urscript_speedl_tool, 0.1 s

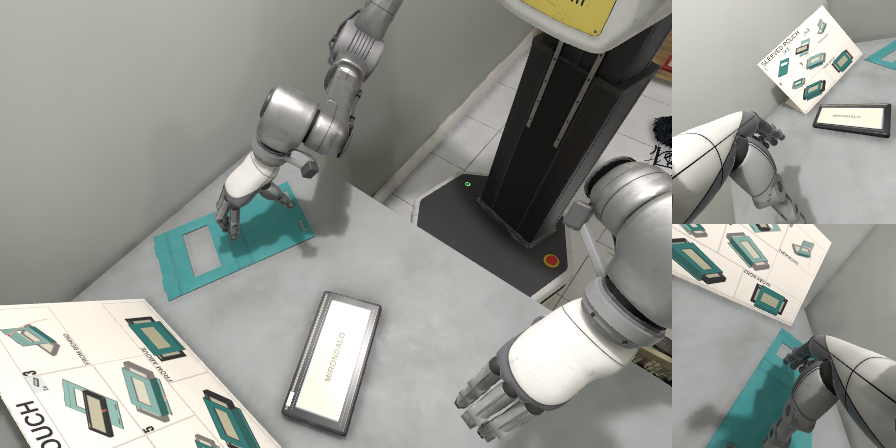R -208 658 435, 2 100 1, -91 2 -41, 104, tips 9 -10 133, 25 112 135, 7 113 135, -11 113 131. L 150 516 106, 0 100 0, 84 0 54, 104, tips 9 10 133, 25 -112 135, 6 -113 135, -11 -113 131. Base. Camera 725, -8 84 53, 100 10 0

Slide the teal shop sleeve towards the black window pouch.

speedl(in_tool([0.004, -0.002, 0.050, 0.00, 0.00, 0.00]), a=5) # right
rq_move(0) # right
set_thumb([0.000, 0.000, 0.000]) # right
set_index([0.000, 0.000, 0.000]) # right
set_middle([0.000, 0.000, 0.000]) # right
set_ring([0.000, 0.000, 0.000]) # right
speedl(in_tool([0.000, 0.000, 0.000, 0.00, 0.00, 0.00]), a=5) # left
rq_move(0) # left
set_thumb([0.000, 0.000, 0.000]) # left
set_index([0.000, 0.000, 0.000]) # left
set_middle([0.000, 0.000, 0.000]) # left
set_ring([0.000, 0.000, 0.000]) # left
set_base([0.000, 0.000, 0.00])
